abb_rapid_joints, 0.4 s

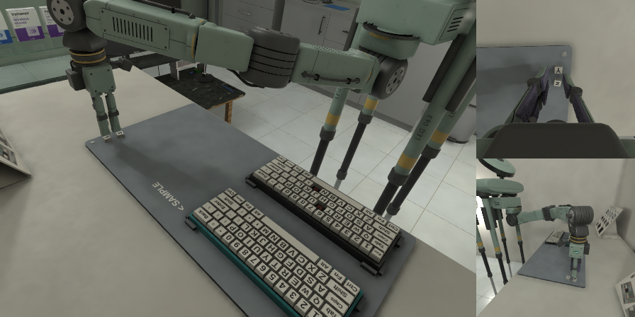R joints 0 103 93 52 -102 -96 -58, 822 -295 60, -1 1 -100, 11 -99 -1, 26. Torso joints 618. Camera 949 334 440, -51 -59 -62, -79 60 8
MoveAbsJ [0.1,102.8,93.2,51.6,-102.4,-96.2,-58.2], vmax, fine, tool0;
g_MoveTo 26.0;
Set_torso [617.9];

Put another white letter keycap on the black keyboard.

MoveAbsJ [1.4,102.6,93.2,49.5,-101.5,-96.0,-56.4], vmax, fine, tool0;
